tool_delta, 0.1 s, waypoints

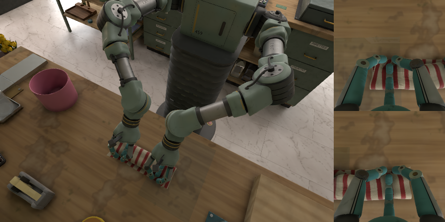R -122 679 241, -25 85 -47, -56 26 78, 13, tips 0 -15 146, 13 8 146, -12 5 147. L 13 678 166, -26 85 -46, -96 -27 4, 14, tips 0 15 146, 13 -8 146, -13 -7 147. Base. Camera 1619, 6 83 55, 100 -7 0

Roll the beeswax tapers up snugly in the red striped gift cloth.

R502499504506512500509t500500500i500500500m488509504 L503501503493512500506t500500501i501499500m493495503 B500500500
